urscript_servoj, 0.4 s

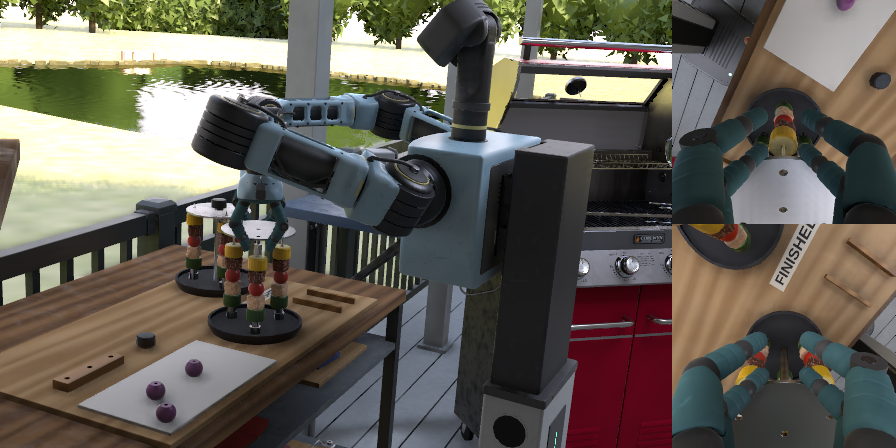R joints 105 15 -98 77 -75 89 27, 507 -24 220, 0 0 -100, -82 -57 0, 27, tips 19 -22 131, 19 22 131, -19 22 131, -19 -22 131. L joints 118 43 -107 117 -71 84 104, 399 131 220, -1 1 -100, 82 57 0, 27, tips 18 22 131, 19 -22 131, -19 -22 131, -19 22 131. Torso joints 743. Base. Camera -467 1403 639, 47 -85 -24, -87 -50 6
servoj([1.8364, 0.2538, -1.7154, 1.3481, -1.3087, 1.5572, 0.4668]) # right
rq_move(193) # right
set_thumb([0.019, -0.022, 0.131]) # right
set_index([0.019, 0.022, 0.131]) # right
set_middle([-0.019, 0.022, 0.131]) # right
set_ring([-0.019, -0.022, 0.131]) # right
servoj([2.0595, 0.7547, -1.8687, 2.0440, -1.2349, 1.4649, 1.8210]) # left
rq_move(192) # left
set_thumb([0.018, 0.022, 0.131]) # left
set_index([0.019, -0.022, 0.131]) # left
set_middle([-0.019, -0.022, 0.131]) # left
set_ring([-0.019, 0.022, 0.131]) # left
set_torso([0.743])
set_base([0.000, 0.000, 0.0000])

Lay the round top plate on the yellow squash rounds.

servoj([1.8275, 0.2551, -1.7186, 1.3592, -1.3123, 1.5439, 0.4722]) # right
set_middle([-0.019, 0.019, 0.130]) # right
set_ring([-0.019, -0.019, 0.130]) # right
servoj([2.0707, 0.7425, -1.8973, 2.0440, -1.2370, 1.4335, 1.8203]) # left
set_middle([-0.019, -0.020, 0.130]) # left
set_ring([-0.019, 0.020, 0.131]) # left
set_base([0.000, 0.000, -0.0003])
